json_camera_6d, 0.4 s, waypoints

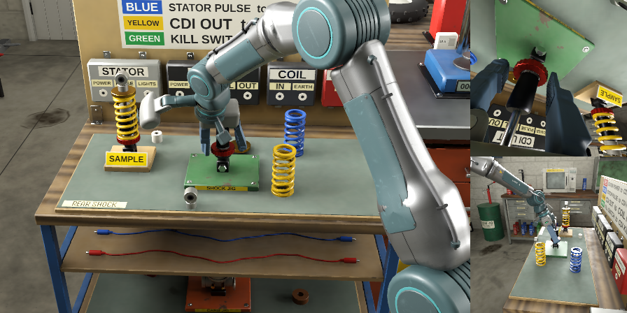R -60 -21 1358, -6 56 83, -99 7 -13, 66. Base. Camera 777, 0 -85 -52
{"arm": {"position": [-0.060, -0.021, 1.358], "rotation": [0.129, 0.827, -0.547, -0.990, 0.072, -0.125], "gripper": 0.066}, "base": [0.000, 0.000, 0.000]}

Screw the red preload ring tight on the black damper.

{"arm": {"position": [-0.054, -0.013, 1.345], "rotation": [0.598, 0.717, -0.358, -0.748, 0.339, -0.570], "gripper": 0.066}, "base": [0.000, 0.000, 0.000]}
